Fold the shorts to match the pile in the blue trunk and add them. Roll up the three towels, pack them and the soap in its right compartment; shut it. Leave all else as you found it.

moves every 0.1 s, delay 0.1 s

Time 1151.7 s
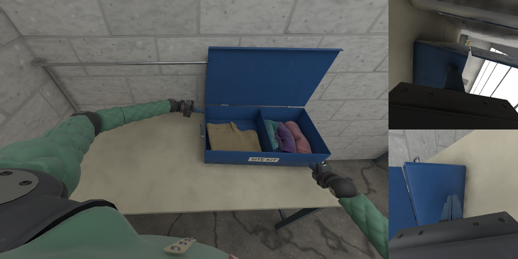C549 R658699357510559580521577440000e659643189 L517687448597526502526403501000e393621356 E520549

hold
hold
hold
hold
hold
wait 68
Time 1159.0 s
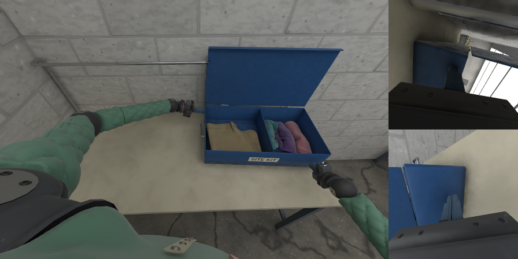C549 R658700357510559580521577440000e659642189 L517687448597526502526403501000e393621356 E520549

hold
hold
hold
hold
hold
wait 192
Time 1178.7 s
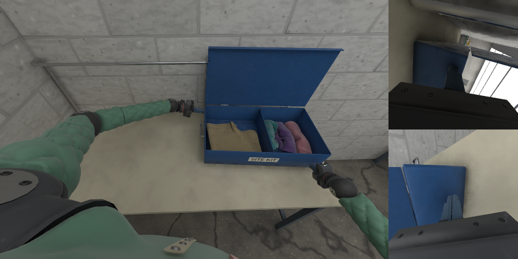C549 R658700356510559580521577440000e659642188 L517687448597526503526403501000e393621356 E520549

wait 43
R507500499501500499500 L515498495
R513500500 L499497493
R515499500501500498500 L484497490
R513496499501499497500e498504505 L472495484
R510495498501499497500e495507504 L466495475
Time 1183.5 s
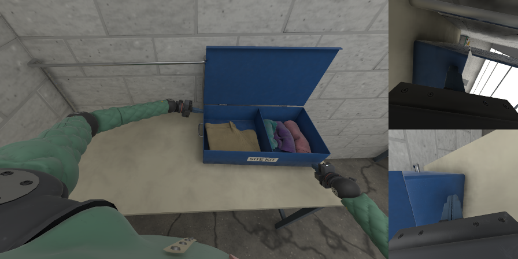C550 R661701356511558580522578441000e657642187 L513686446597526503526403501000e386620353 E520549

R510495499502500497500e495506506 L470494467
R511497501e499502508 L481497462
R513499502501500498500 L488498463
R515500502501500497500 L495500460
R515500501501500497500e498504507 L498498459
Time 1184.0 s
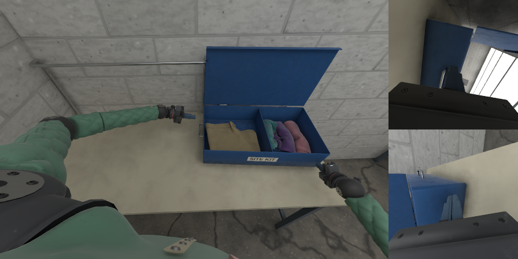C549 R667699357513556582526578443000e657643188 L501685431597526504526403501000e370617345 E520549

R509500499e497505506 L500498458500501500500
L499498457
L499498457
L499499459500501500500
L500500460
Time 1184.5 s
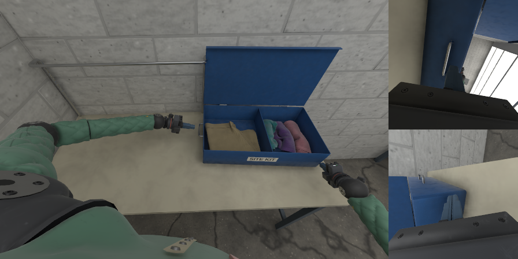C550 R670700357514555582528578443000e655643188 L500685410596526503526403501000e358615336 E520549

L501499459500502500500e491498491
R500499500 L502499459e491499491
L504499459e493501491
L507501459500501499500e495504491
L510501461e499505494
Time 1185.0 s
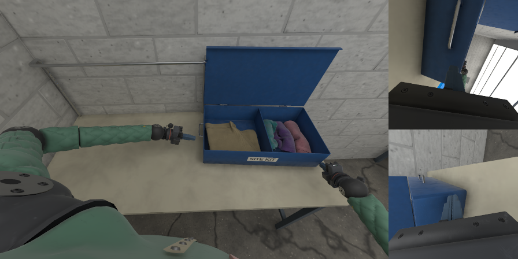C550 R671700358514555582528578443000e656643189 L501685389596526502526404501000e351614329 E520549

L517503466500502500500e505509499
L522503472
L516501485
L507500494
hold
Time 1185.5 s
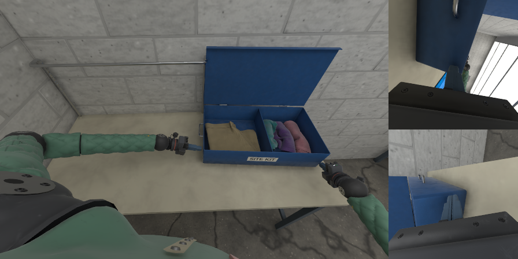C549 R671700358514555582528578443000e656644189 L509687374597526500526403500000e352618328 E520549

hold
hold
L499498499
R499498499
R497498500
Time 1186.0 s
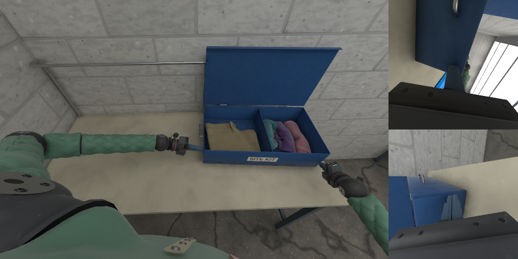C549 R671700358514555582528578443000e656644189 L509687374597526500526403500000e352618328 E520549

R496497500 L499500500
hold
R499498499
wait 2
R500499501 L501498499
R500499504 L502498499
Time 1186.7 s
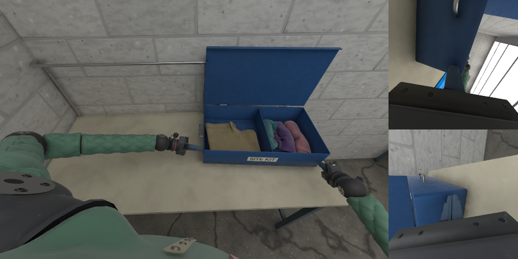C549 R670699358514555582528578443000e655644189 L509687374597526500526403500000e352618328 E520549

R500498507 L503499499
R500498507 L503499500
R501499507 L504499500
R503499510 L505499500
R504499511 L506500500
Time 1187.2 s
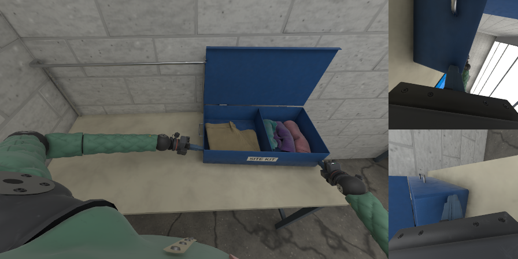C549 R670699361514555582528577443000e655645192 L511687375597526500526403500000e353618329 E520549

R504499513 L508500500
R504499513 L509500500
R504500514 L510500500
R504500514 L511500501
R504500515 L512500501
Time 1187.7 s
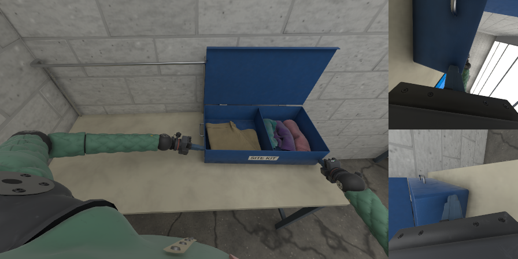C549 R673700364515555582527577443000e656645196 L513687375597526499526403500000e355619331 E520549

R505500516e505498518 L513501501
R505500516 L515501501
R505500517 L516501501
R505500517 L517501502
R505501518 L518501502
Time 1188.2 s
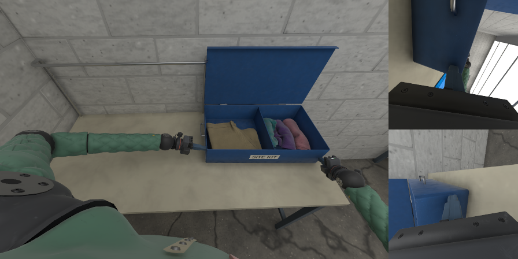C549 R675700368515556582527577442000e658645201 L516687376597526499526403500000e358620333 E520549

R505501518 L519501502
R505501519 L520501502
R506501520 L522501502
R506501520 L523501502
R506501521 L524502503
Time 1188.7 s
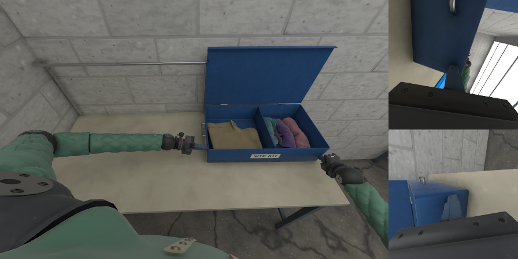C549 R678700372515556582527577442000e659645205 L518687377597526500526403500000e360621334 E520549

R505501519 L524502503
R499509501499499501500 L497499500
L483498496
R496501491498499500500
hold
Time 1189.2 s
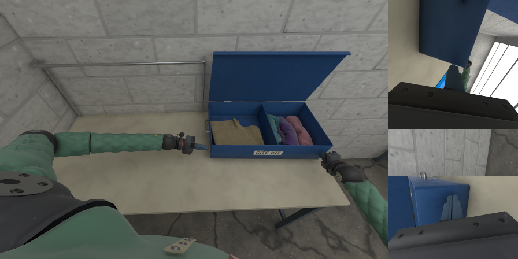C550 R677700373515555582527578443000e655645204 L517687375596526500526404501000e357621331 E520549

R499497494499500500500
hold
hold
hold
R495485490497501502500 L496491503500500503507
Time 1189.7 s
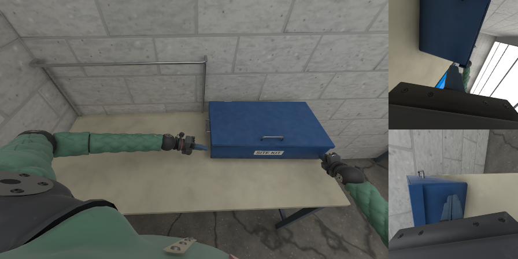C550 R677700371515556581527577442000e657645202 L517687375597526500526403500000e357620331 E520549

R491471483494502503500e511486491 L493483507500500507509
R488464483493502503500e514483493 L491479510500500509500
R485466488492502504507e513485501 L491483510500500510503e502458530
R483469493491502504500e510489508 L493488512500500510500e506462528
R482469497491502504510e508492513 L495492514500500511500e511463529
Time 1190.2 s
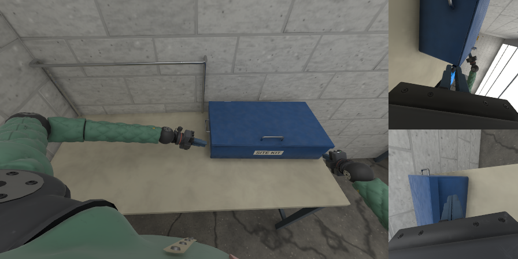C549 R672688365515564575522572434000e661638198 L514680378593537500537407501011e356605341 E520549

R480472499492502503500e506494516 L497495514500500511500e515463530
R479473499492502503500 L497496515500500510500e517463530
R478473499491502503507 L497496515500500510505e519463529
R475473499490502504500 L496496516500501511500e521463528
R473473499490502504507 L497495518501501511500e524462528
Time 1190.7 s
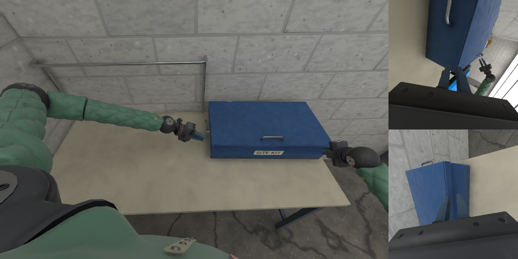C550 R662674364513576564515562423017e665634202 L513678386585553500553415501016e361585354 E520549

R471476499490502504500 L497496519500500511500e528462528
R470480500490502504506 L497497519500500511503e531460528
R469485500490502504500 L498497518500500511500e532465525
R467488501489501504504 L499497519500500511500
R467491503489501504500 L498498519500500512500
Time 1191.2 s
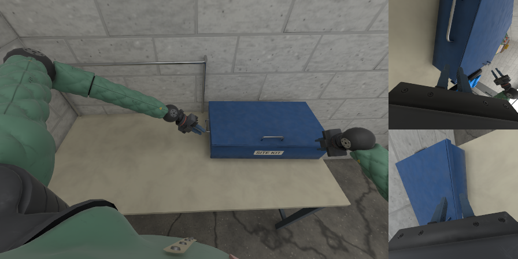C550 R647664364510587549508548413030e665634214 L511677396574568500568426500019e373564366 E520549

R467494506489502504504 L498498519501501511500e528480516
R467495509489502504500 L499498519501501511500e521493511
R465495512490501504503 L499501520500500511500e518502509
R465495514490501504500e489510530 L500502521500500510500e518508509
R465496515490501504503e480507547 L500505521500500510500e517514508
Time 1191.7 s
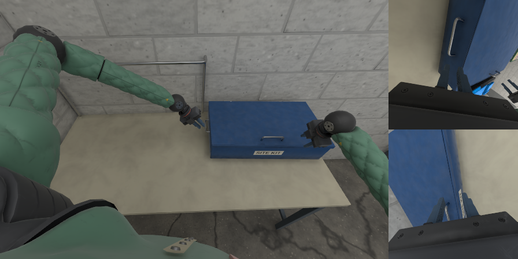C550 R630661368504595531503531405041e660638232 L510677406559581500581441499019e384553373 E520549

R467495516490501503500 L502506520500500510500e519518508
R464498517491501502500 L502509519500500509500e522517509
R466498517492501502500e485495546 L503511519501500509500e527511511
R466504516492501502500e489491542 L506515515501500508500e532510512
R470514514494501501500e485497535 L508520509500500507500e534513512
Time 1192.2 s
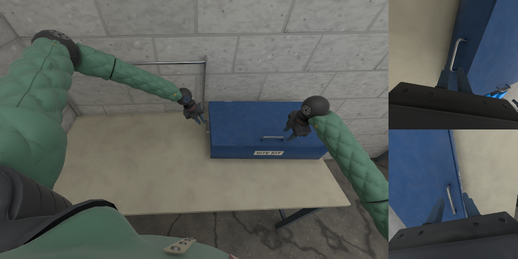C550 R613660377500599515500515401044e651640252 L511682417545589500589455499019e392557376 E520549

R477528510496500500500 L510525503500500505500
R487538505 L513527500
R497533501 L510522499501499501500
R500518499 L505511498
hold
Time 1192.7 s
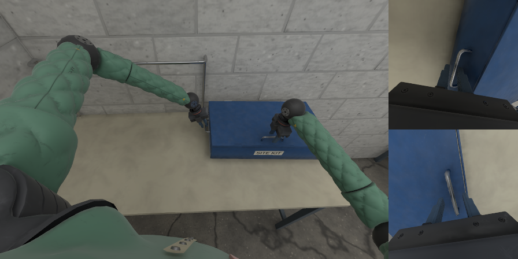C550 R603674381500600508499508400044e646642259 L516694420538592500592462500019e404563379 E520549

R500498499500500500500
R500498499
R501500499500500500481 L500500499500500501493
R502503499 L501502499
R502503499500500500460 L501503498500500500481
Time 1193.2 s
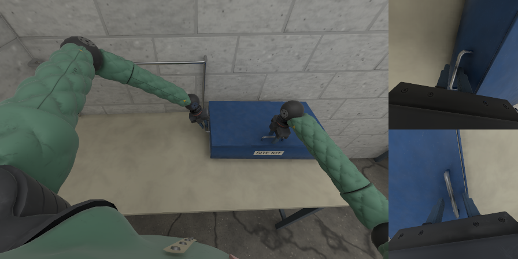C550 R603676382499600509499509400044e645642259 L517695420538593500593462500019e405563380 E520549

R501501499500500500460
L496504498
hold
hold
hold
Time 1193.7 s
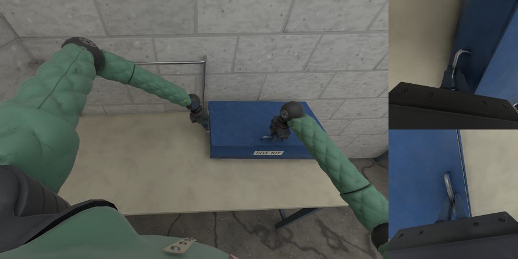C550 R603677382499600509499509400010e645642259 L518695420539592500592461498008e405564380 E520549

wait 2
R497499497 L493504497
R496499495 L490504495e497513498
R492499491 L485504492e491515496
R489499488 L481504488e489515495
R485499484499499500500 L476504484499498502500e489511495
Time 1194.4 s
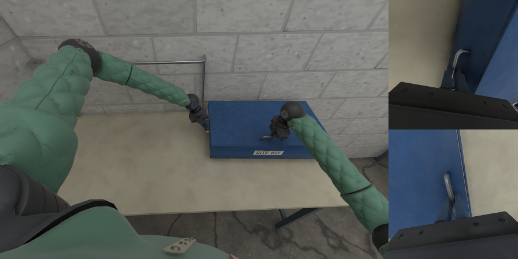C550 R601676380499600509499509400010e644642257 L516694419540592500592460498008e401565378 E520549

R484498483 L475504482
R483498482499499500500 L474504482
R484498483499498500500 L475504482499498503500e487511494
R484498483 L475504482e484516492
R484498484 L475504482499498502500e484513492
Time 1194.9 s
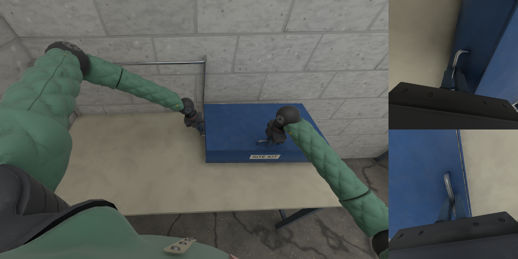C550 R595676375499600509501509400010e644644255 L509695411539592502592461500008e393565375 E520549

R484498484499498500500 L475504483498498502500
R484498483 L474504482
R484498483 L475504482
R486498485 L477504484499498502500
R488498487499499500500 L479504486
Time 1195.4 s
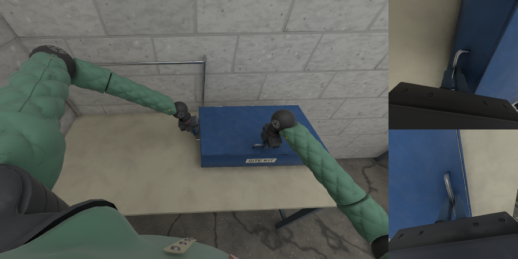C550 R588676369499600509502509400010e643647252 L501695404540592502592460501008e384567371 E520549

R490498489 L481504488
R493498491499499500500 L484504491
R495498492 L487504493
L489504495499499503500
hold
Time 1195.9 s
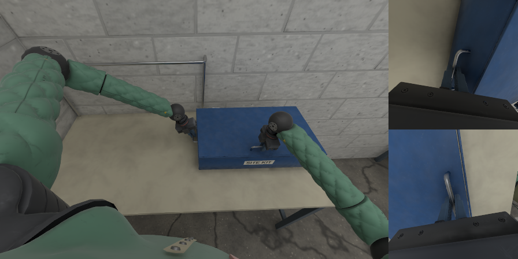C550 R585677366499600509503509400010e643648251 L498695401540592502592460502008e379567369 E520549

hold
R499498496 L492504496499499503510
R500498498 L494503497
L497502497
R500497499 L501496499499499501500
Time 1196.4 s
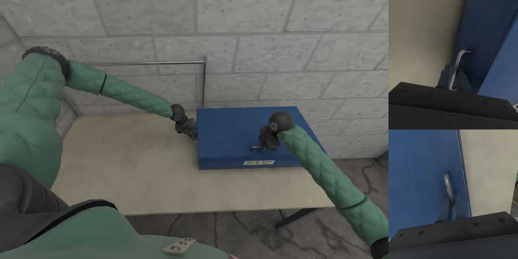C550 R586676366499600509503509400010e643647251 L498695401538592502592462502019e380567369 E520549

R500494499e501495509 L497484500e503493502
R499488500e504490511 L491471500500500500517e493486498
R499480501e505487514 L485461498e483482492
R499473503e508484516 L479458496500500500525e477483488
R499468505e511479520 L474462495e474485485
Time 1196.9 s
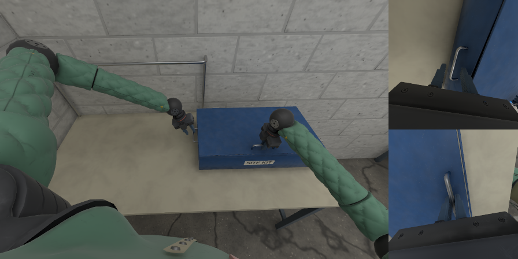C550 R586673367499600508503508400010e646645253 L493684401538592502592462503045e375561367 E520549

R500463508e515471524 L470467493500500501529
R500460511e511472526 L468470492
R500457514e510469529 L468471490500500500512
R500457517e513462531 L468474487e467503473
R500458519e511461531 L470478484499500500509e469508472
